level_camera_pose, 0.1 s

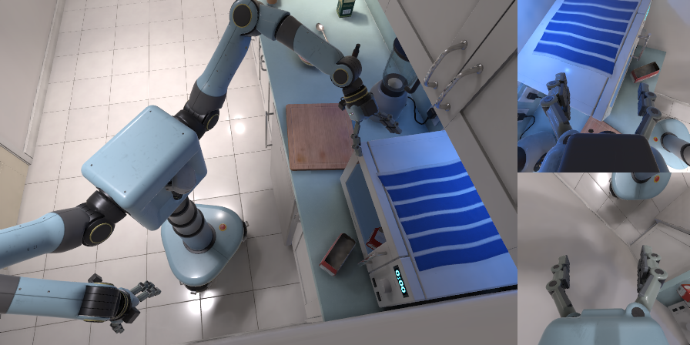R -350 930 49, 0 100 0, 59 0 81, 104. L 333 761 474, 48 64 -60, -85 17 -50, 104. Camera 1147, -1 89 45, 100 2 0
R412732262500600500559500581104 L583690368548564440415517450104

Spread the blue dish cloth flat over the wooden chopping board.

R413733262501600501558498581104 L582691369548564440415517450098
